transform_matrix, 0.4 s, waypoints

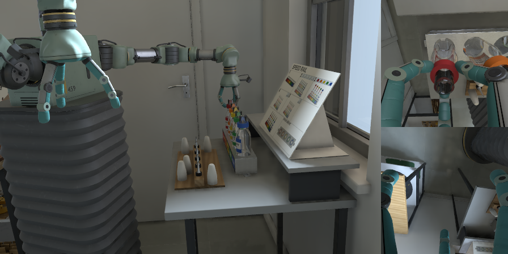R 378 -357 400, 0 0 -100, 0 100 0, 142, tips 0 -82 147, 71 41 147, -71 41 147. L 469 619 195, 0 0 -100, 75 -66 0, 39, tips 0 27 146, 23 -14 146, -24 -14 146. Base. Camera 828 -875 516, -35 90 -27, 94 34 -7
right matrix: -1.000 0.000 -0.001 0.378 0.000 1.000 0.001 -0.357 0.001 0.001 -1.000 0.400; gripper: 0.142; thumb: 0.000 -0.082 0.147; index: 0.071 0.041 0.147; middle: -0.071 0.041 0.147
left matrix: 0.661 0.751 -0.004 0.469 0.751 -0.661 0.000 0.619 -0.002 -0.003 -1.000 0.195; gripper: 0.039; thumb: 0.000 0.027 0.146; index: 0.023 -0.014 0.146; middle: -0.024 -0.014 0.146
base: 0.000 0.000 0.000

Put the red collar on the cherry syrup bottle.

right matrix: -1.000 0.000 0.000 0.378 0.000 1.000 0.002 -0.358 0.000 0.002 -1.000 0.400
left matrix: 0.660 0.751 -0.001 0.469 0.751 -0.660 0.001 0.619 0.000 -0.002 -1.000 0.190; gripper: 0.024; thumb: 0.000 0.019 0.144; index: 0.014 -0.007 0.143; middle: -0.014 -0.009 0.142
